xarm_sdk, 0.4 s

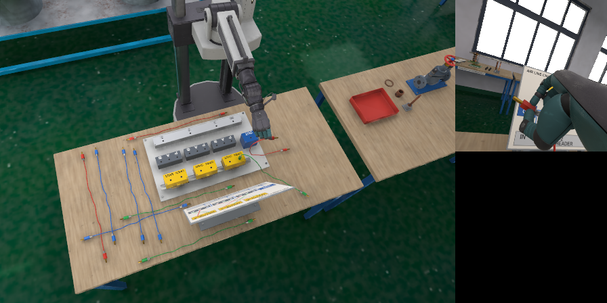R 747 -25 1123, 62 21 -75, 77 -36 53, 0, tips 19 36 104, 19 58 104, 7 33 70, -8 29 64, -17 31 57. Base. Camera 1229 -517 2276, -38 23 -90, 35 93 9
arm.set_servo_cartesian([746.8, -25.3, 1122.7, 144.7, -22.6, 80.0])
arm.set_gripper_position(0)
arm.move_thumb(18.9, 35.9, 104.4)
arm.move_index(19.4, 58.1, 104.3)
arm.move_middle(7.0, 32.6, 70.3)
arm.move_ring(-7.7, 29.0, 63.8)
arm.move_little(-17.2, 30.8, 56.7)
base.move(0.0, 0.0, 0.0)

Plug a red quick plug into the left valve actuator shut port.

arm.set_servo_cartesian([750.2, -62.5, 1087.2, 133.6, -1.7, 83.3])
arm.set_gripper_position(2)
arm.move_thumb(19.3, 45.9, 97.3)
arm.move_index(20.7, 49.6, 99.7)
arm.move_middle(6.9, 32.7, 70.7)
arm.move_ring(-8.2, 29.0, 63.2)
arm.move_little(-16.3, 31.4, 58.0)
